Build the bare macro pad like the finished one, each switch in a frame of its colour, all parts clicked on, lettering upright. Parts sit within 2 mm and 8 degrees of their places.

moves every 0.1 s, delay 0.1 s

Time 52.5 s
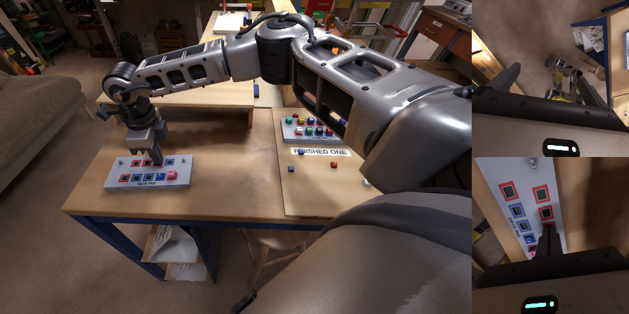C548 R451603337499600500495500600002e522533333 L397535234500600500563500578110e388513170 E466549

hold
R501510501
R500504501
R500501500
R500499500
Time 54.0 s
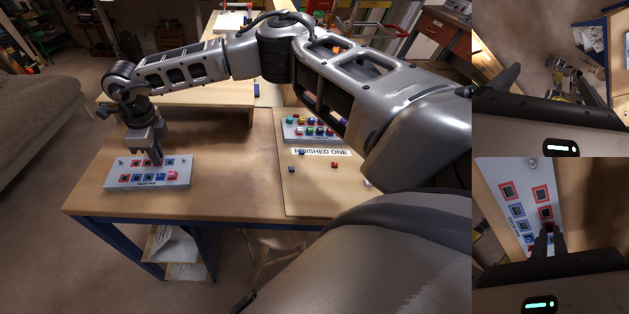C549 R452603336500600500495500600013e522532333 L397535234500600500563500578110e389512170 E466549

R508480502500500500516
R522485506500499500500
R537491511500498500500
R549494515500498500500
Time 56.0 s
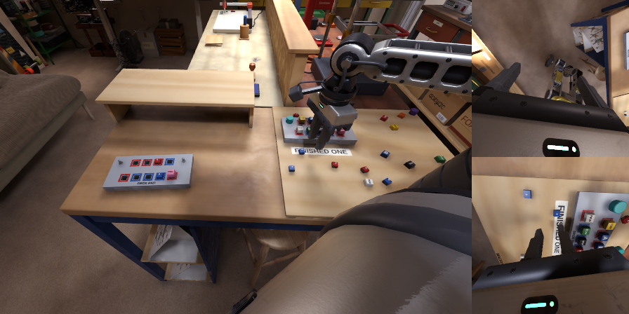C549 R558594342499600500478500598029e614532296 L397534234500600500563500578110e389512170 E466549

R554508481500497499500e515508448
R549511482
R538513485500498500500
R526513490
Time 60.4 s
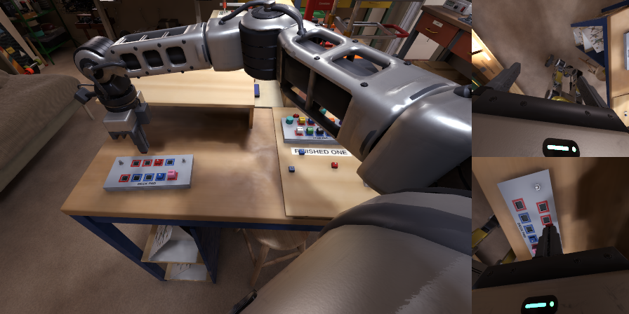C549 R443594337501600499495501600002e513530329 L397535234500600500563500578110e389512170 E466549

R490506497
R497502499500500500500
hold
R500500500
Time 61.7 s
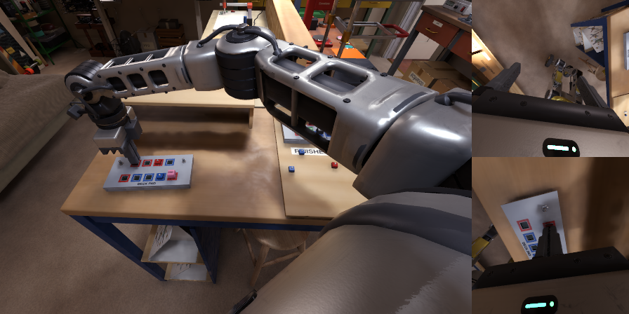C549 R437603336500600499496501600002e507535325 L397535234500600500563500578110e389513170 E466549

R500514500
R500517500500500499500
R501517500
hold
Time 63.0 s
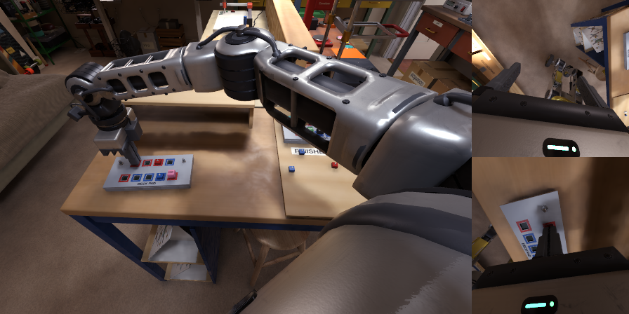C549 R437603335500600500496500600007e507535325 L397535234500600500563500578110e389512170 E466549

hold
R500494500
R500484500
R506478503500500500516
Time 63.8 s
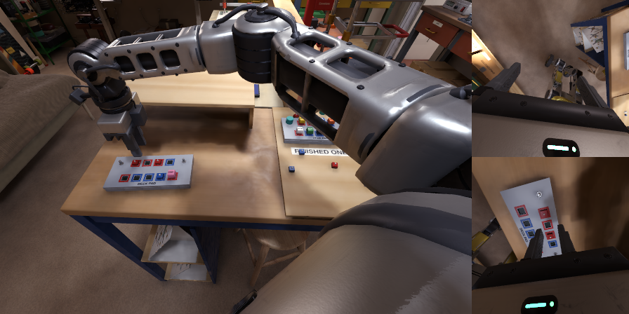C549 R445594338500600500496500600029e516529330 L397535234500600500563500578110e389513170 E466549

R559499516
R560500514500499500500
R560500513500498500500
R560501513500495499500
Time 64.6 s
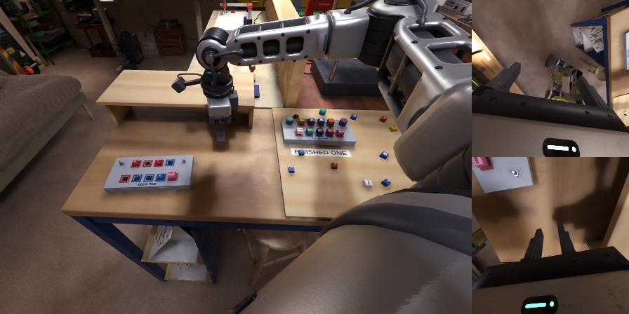C549 R496594351500600500485500599029e566527334 L397536234500600500563500578110e389513170 E466549

R560500514500490499500
R559500516500490499500
R558500519500490500500
R557501522500490500500
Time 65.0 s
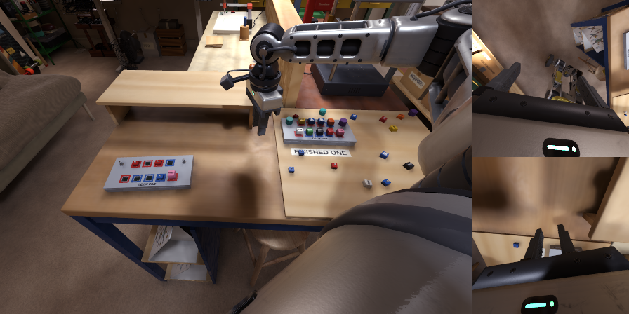C549 R522594357500600500470500596029e587529325 L397536234500600500563500578110e389513170 E466549

R556501526500490499500
R551501532500490499500
R544501540500490499500
R532505545500490500500
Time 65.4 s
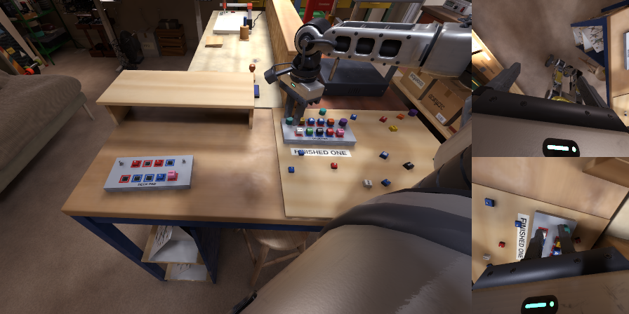C549 R546594368500600500457500590029e597530318 L397536234500600500563500578110e389513170 E466549

R517513545500490500500e477499519 Le501500500
R505519536501492499500
R499519523501495499500
R498516510501497500500
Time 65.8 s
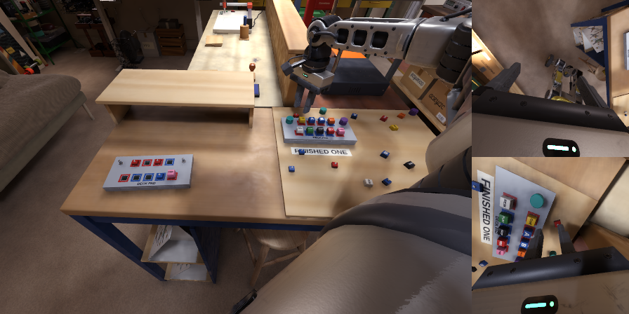C549 R556598386500600499445500584029e589529323 L397535234500600500563500578110e389512170 E466549

R498508504501498500500
hold
hold
hold
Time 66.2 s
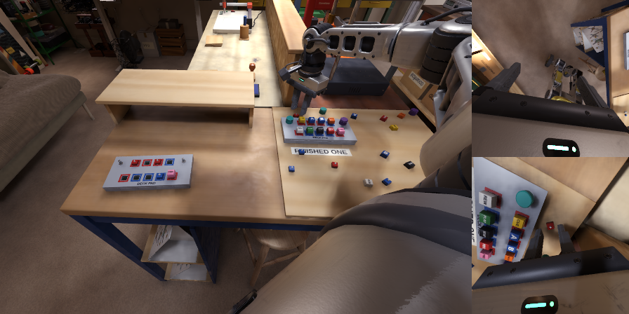C549 R555602388500600500442500582029e586531326 L397535234500600500563500578110e389512170 E466549

R500503500500500500481
R500506501500499500500
R500508501
R500507500
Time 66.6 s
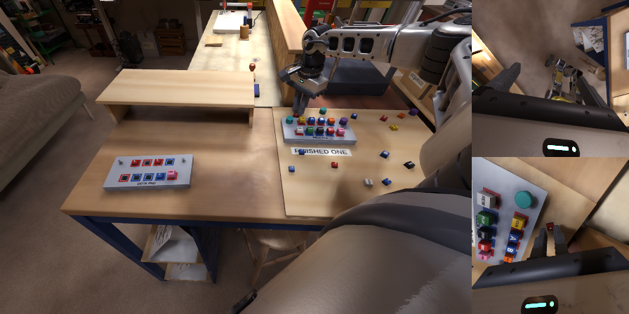C549 R555603389500600500442500581010e586531326 L397535234500600500563500578110e389512170 E466549

hold
R500501500500500500490
hold
R500498500
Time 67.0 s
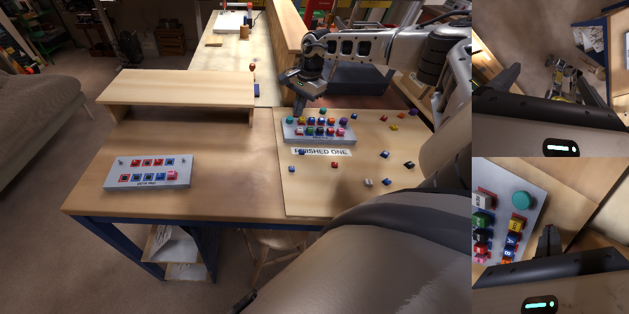C549 R555605389500600500442500581002e586531326 L397535234500600500563500578110e389512170 E466549

R500491500
R500481500
R500472497500502500500
R499466492500504500500
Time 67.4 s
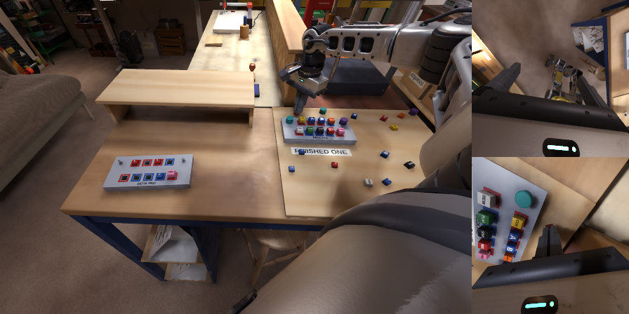C549 R555601389500600500442500581002e586530326 L397535234500600500563500578110e389512170 E466549

R494466478500506500500
R487471464500507500500
R474482456500507500500
R462494456499507500500
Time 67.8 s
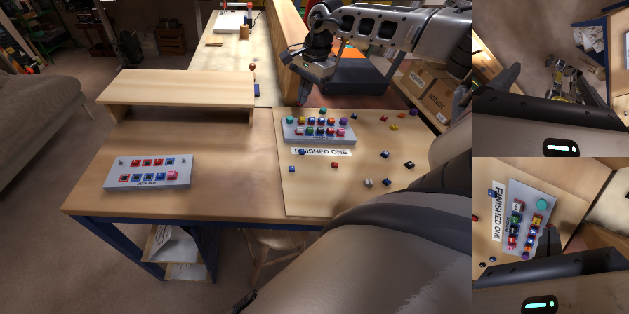C549 R552587380500600501448499586002e594528320 L397535234500600500563500578110e389512170 E466549

R453500461499507500500e493496505
R447501467499507500500e483494513
R443501472499507500500e474495519
R442501477499507501500e467494521
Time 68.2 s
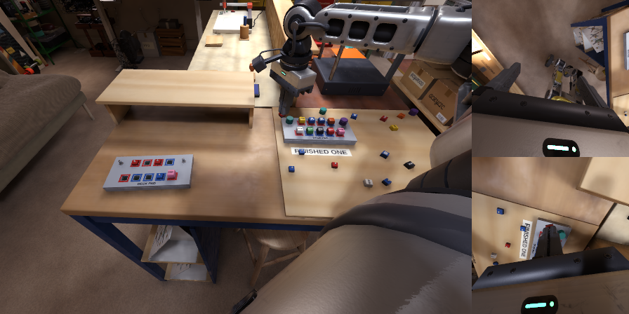C549 R533586363500600501458500591002e592526322 L397535234500600500563500578110e389512170 E466549

R441500480500507501500
R440500483500507500500
R439500484500508500500
R439500485500508501500
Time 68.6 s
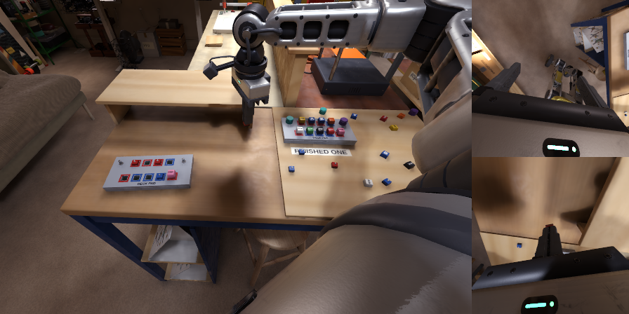C549 R507586354501600500467500594002e575524331 L397535234500600500563500578110e389512170 E466549

R440500485500507501500
R440500486500507501500e444496507
R440500486500507500500e443495502
R440500485500507500500
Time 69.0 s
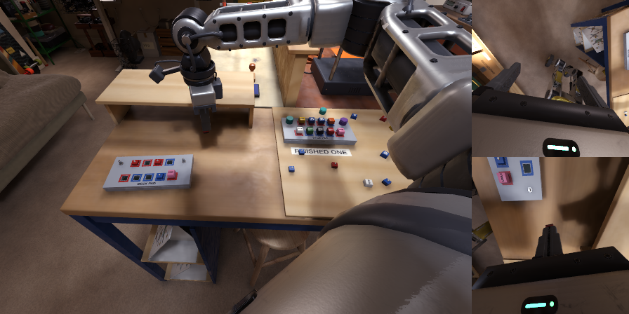C549 R481586348500600500478500598002e552523336 L397535234500600500563500578110e389512170 E466549

R441500483501507501500
R443502481501507501500
R451510483500506501500
R461519485500506501500
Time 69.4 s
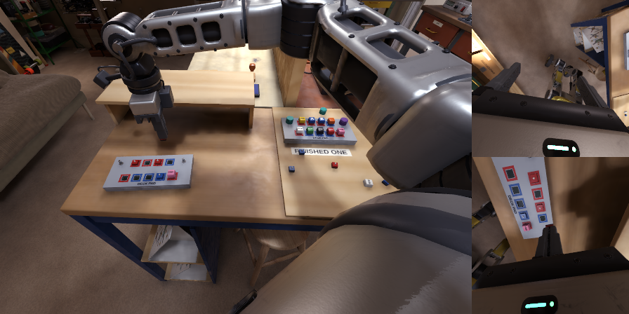C549 R455586341500600500489500599002e527523334 L397535234500600500563500578110e389512170 E466549

R477524491500504500500
R491522496500503500500
R498513500
hold
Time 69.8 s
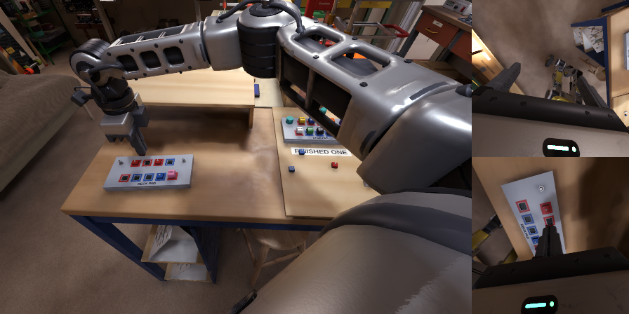C549 R444595336500600500496500600002e515529330 L397535234500600500563500578110e389512170 E466549

hold
hold
R501506499500498500500
R502513498501496500500
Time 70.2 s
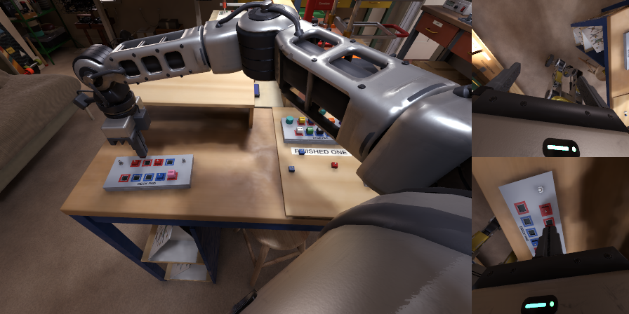C549 R444596336500600500496500600002e515529330 L397535234500600500563500578110e389512170 E466549

R501513499
R500509500500499500500
R500508500
R500508500
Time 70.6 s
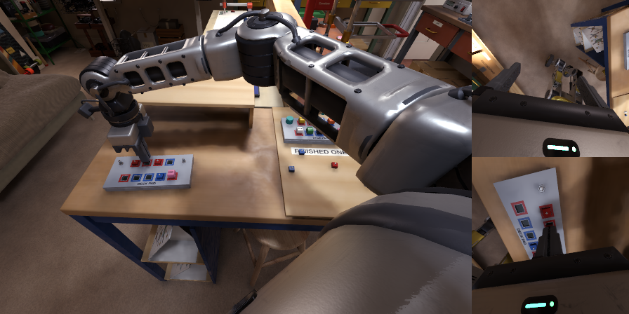C549 R444601336500600500492500600002e515531330 L397535234500600500563500578110e389512170 E466549

R500509500
R500511500
R501514500
R501517500
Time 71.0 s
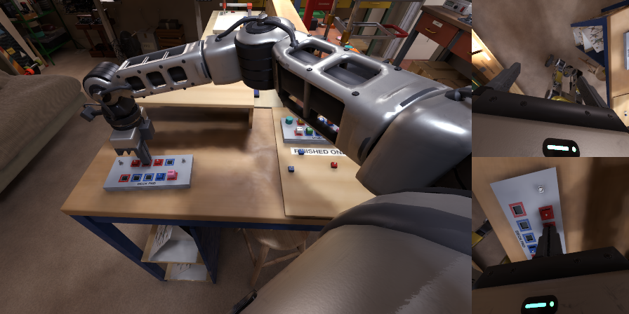C548 R444603336499600501492499600002e514533330 L397535234500600500563500578110e389512170 E466549

hold
R501515500
R501509500
R501504500
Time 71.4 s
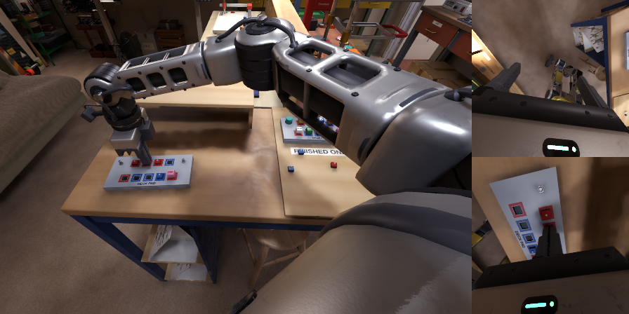C548 R444604336499600501492499600002e514533330 L397535234500600500563500578110e389512170 E466549

R501501500
R501499500
hold
R500498500
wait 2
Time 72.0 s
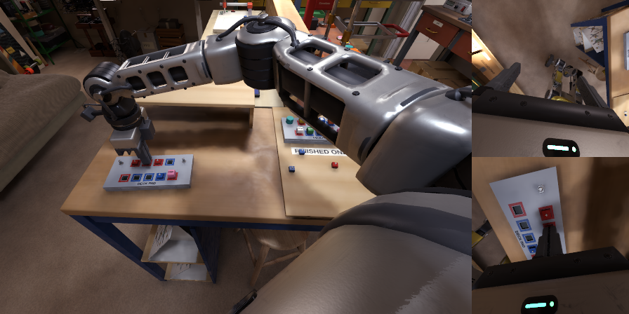C549 R444603336500600500492500600002e515533329 L397535234500600500563500578110e389512170 E466549

R500498500500500500511
hold
hold
hold
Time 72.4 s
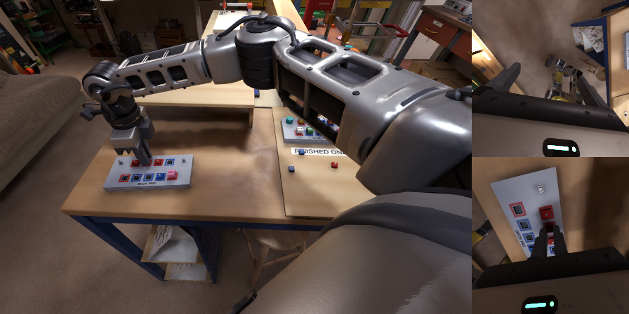C549 R444603336500600500492500600013e514533329 L397535234500600500563500578110e389512170 E466549

R501495500
R501484500
R508480503500499500516
R522485507500498500500
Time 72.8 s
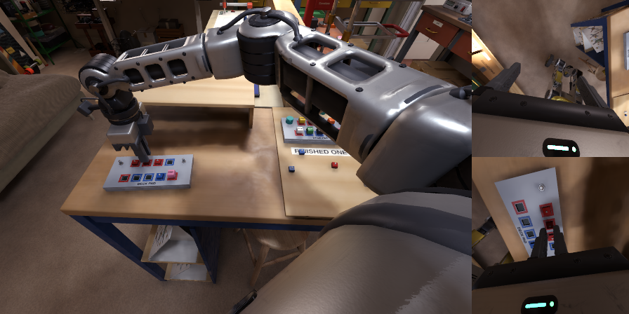C549 R445598336500600500492500600013e515531330 L397535234500600500563500578110e389512170 E466549

R539491513500497500500
R552494518500496500500
R559496519500496500500e559493512
R561498518500496500500e559493507
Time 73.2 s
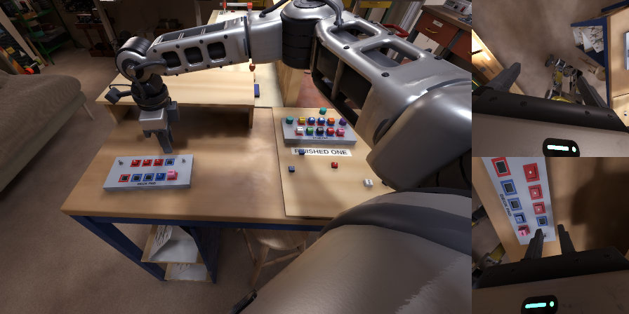C549 R463595342500600501487499599029e531527335 L397535234500600500563500578110e389512170 E466549

R562499517499496500500e558496502
R563500515499495499500e558498497
R563500512500495499500
R563500510500496500500
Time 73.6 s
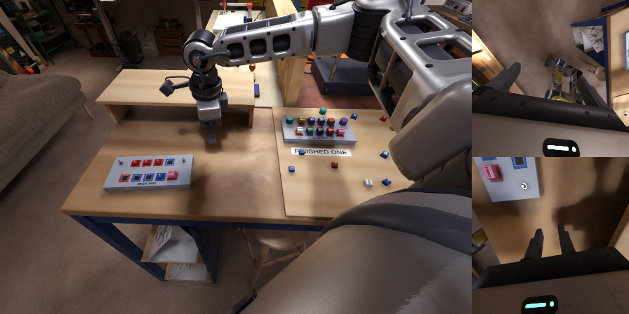C549 R490594349500600500480500598029e557525336 L397535234500600500563500578110e389512170 E466549

R564500507500496500500
R564500503500496499500
R564500499500496499500
R564500495500495499500
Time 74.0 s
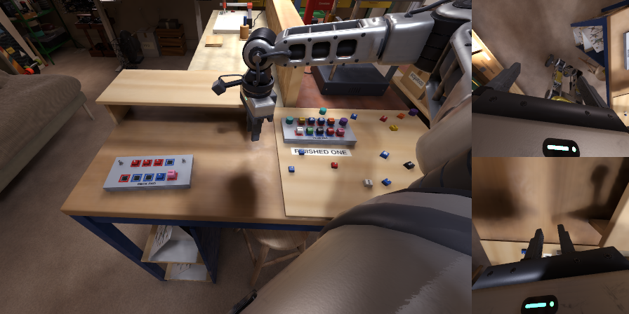C549 R518594351499600501474499597029e582527328 L397535234500600500563500578110e389512170 E466549

R564501491500495499500
R563501487499496500500
R562500483499496500500
R561500479500496499500e537511444
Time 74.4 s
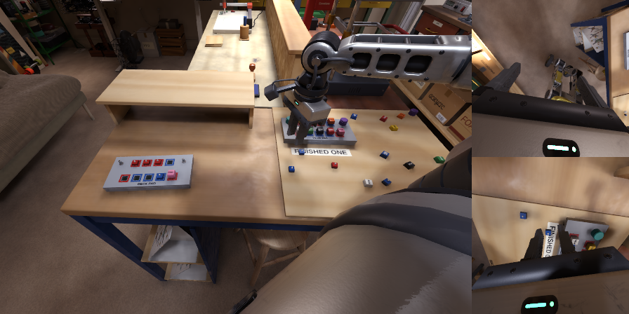C549 R545594346499600500468499595029e604530310 L397535234500600500563500578110e389512170 E466549

R560501477500496499500e531514441
R559502475500496499500
R558504472500496500500
R558506470499495499500e512506438
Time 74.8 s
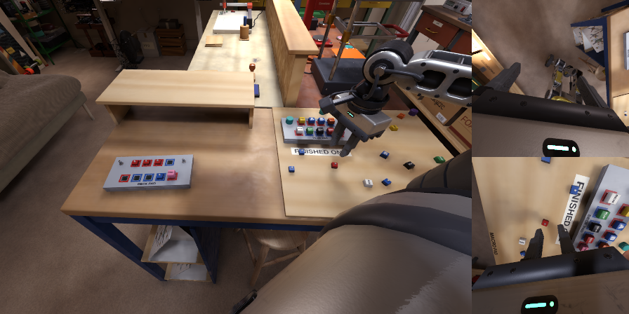C549 R571595335499600501462499592029e618535284 L397535234500600500563500578110e389512170 E466549

R554508471499495499500e506506442
R548510474500496500500
R538512479500497500500
R526514486500498499500
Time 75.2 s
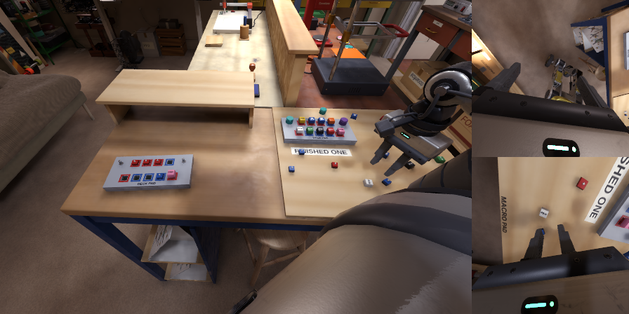C549 R593598323499600500456499590029e621537259 L397535234500600500563500578110e389512170 E466549

R514511492
R505505497
hold
hold
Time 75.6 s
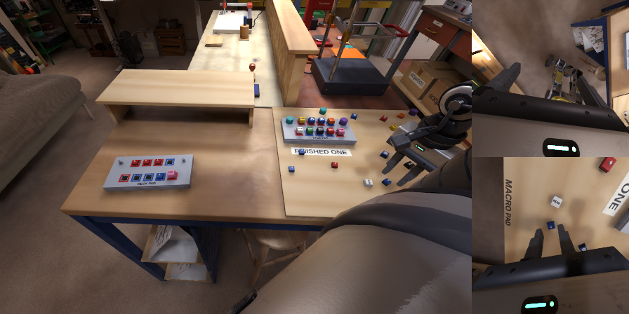C549 R599602320500600500455499589029e620536252 L397535234500600500563500578110e389512170 E466549

R500504501499499500481e500504503
R499507502499498500500
R499508502
R500507501
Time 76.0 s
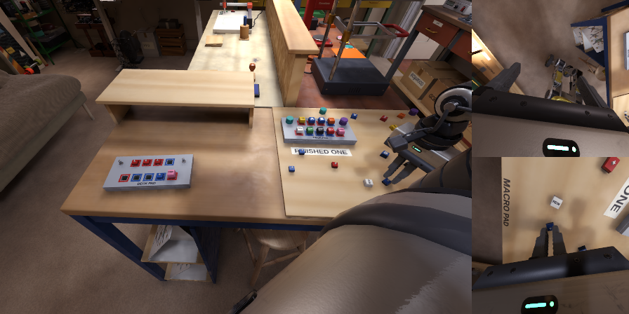C549 R598604321500600499453500588010e620537253 L397535234500600500563500578110e389512170 E466549

R500504500
R500501500500500500490
hold
R500499500
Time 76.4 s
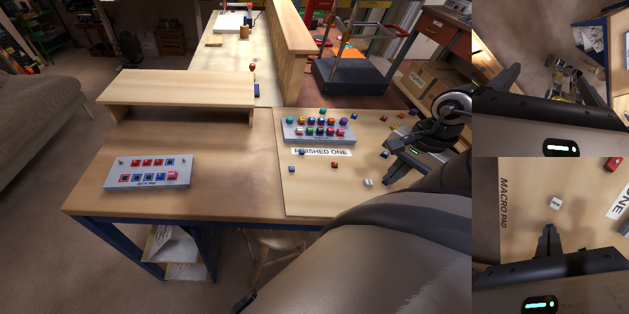C549 R598605321500600499453500588002e621537254 L397535234500600500563500578110e389512170 E466549

R500491500
R498482501
R489478506500502500500
R477478513500503500500e501502521
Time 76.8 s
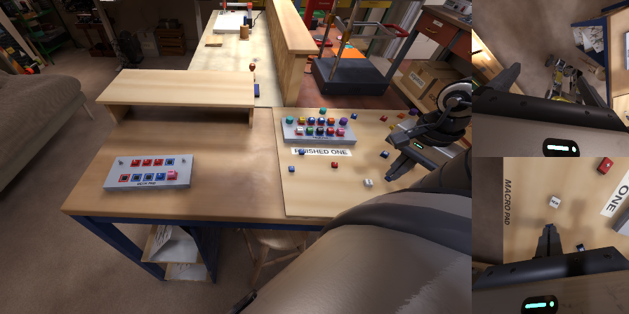C549 R598600321500600500454500589002e621536253 L397535234500600500563500578110e389512170 E466549

R462481522500504500500e501501538
R451485528500505500500e499498552
R445489529500505500500e493497561
R443493529500505500500e488494563
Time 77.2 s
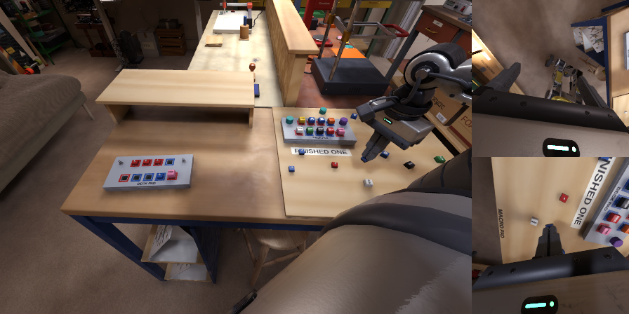C549 R580593331500600500459501591002e621536269 L397535234500600500563500578110e389512170 E466549

R442496527500506501500e482491562
R441498525500506501500e476491560
R440499522501505501500
R439500518500505500500
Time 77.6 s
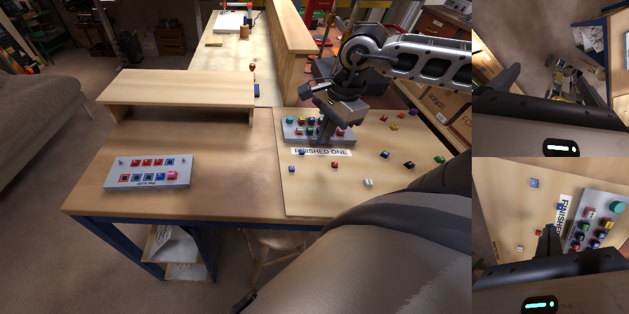C549 R555591343500600499467501594002e613532296 L397535234500600500563500578110e389512170 E466549

R438500514500506500500
R437500511501506501500e455489544
R436500506501505501500
R436499502500505500500
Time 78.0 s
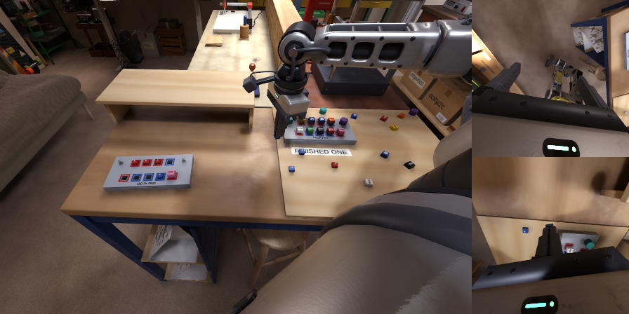C549 R528591349500600500475500597002e596528318 L397535234500600500563500578110e389512170 E466549

R436500497500505500500
R436500494501505501500
R437500490500505501500
R437501487500506501500e441497515
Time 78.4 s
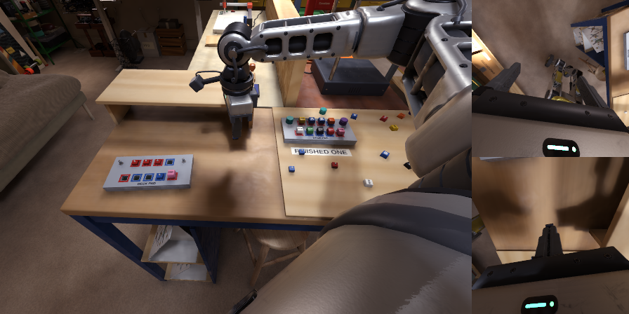C549 R500591347500600500483500598002e573526332 L397535234500600500563500578110e389512170 E466549

R438502485500506500500e442496509
R440504483500505500500
R445506483500504501500
R451506485501504501500
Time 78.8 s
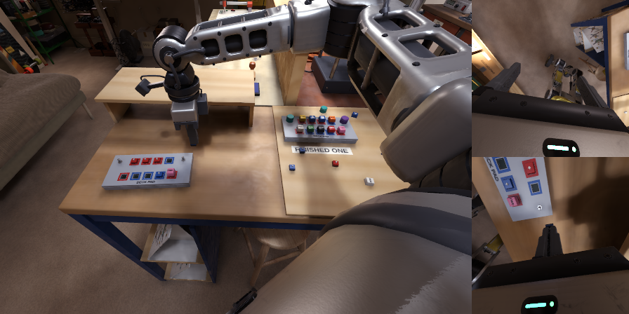C549 R474591341501600499491501600002e547524337 L397534234500600500563500578110e389511170 E466549

R464509489501504500500
R476509492
R489506496500501501500
hold
